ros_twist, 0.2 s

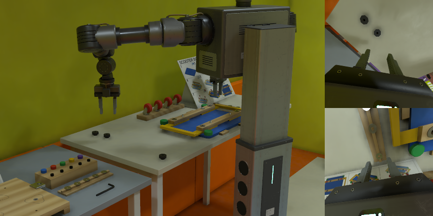R 618 -324 75, 0 0 -100, -34 94 0, 44. L 410 460 142, 0 0 -100, -53 -85 0, 49. Base. Camera -1431 1272 727, 83 -49 -28, -51 -86 0

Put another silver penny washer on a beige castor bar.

right_twist: {linear: {x: 0.001, y: 0.000, z: -0.116}, angular: {x: 0.00, y: 0.00, z: 0.00}}
right_gripper: {position: 0.044}
left_twist: {linear: {x: 0.000, y: 0.000, z: 0.000}, angular: {x: 0.00, y: 0.00, z: 0.00}}
left_gripper: {position: 0.049}
cmd_vel: {linear: {x: 0.000, y: 0.000}, angular: {z: 0.00}}
